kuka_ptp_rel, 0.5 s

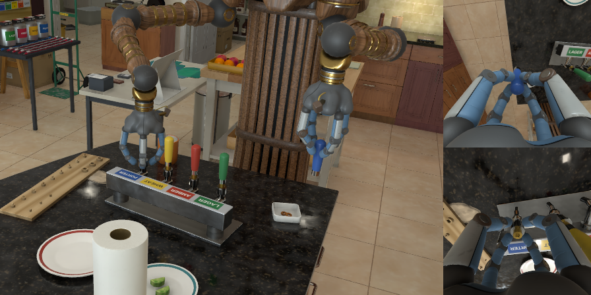R joints 32 90 -105 81 -88 75 -164, 783 -173 137, 0 0 -100, 84 54 0, 38, tips 0 -28 179, 29 0 178, 0 29 179, -29 0 179. L joints 39 95 -83 55 90 -99 151, 864 418 360, 0 0 -100, 71 -71 0, 22, tips 0 21 178, 20 0 179, 0 -21 178, -21 0 178. Torso joints 481. Base. Camera 2074 653 860, -85 -36 -40, -42 90 8

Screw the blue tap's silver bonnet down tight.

R: PTP_REL {A1 -0.05, A2 0.04, A3 -0.02, A4 -0.09, A5 0.12, A6 0.09, A7 0.84}
R: GRIP(28.7)
R: SET_thumb({thumb_x 0.0, thumb_y 4.5, thumb_z 0.7})
R: SET_index({index_x -4.8, index_y -0.4, index_z -0.6})
R: SET_middle({middle_x 0.1, middle_y -5.0, middle_z 0.0})
R: SET_ring({ring_x 5.7, ring_y 0.0, ring_z 0.0})
L: GRIP(7.3)
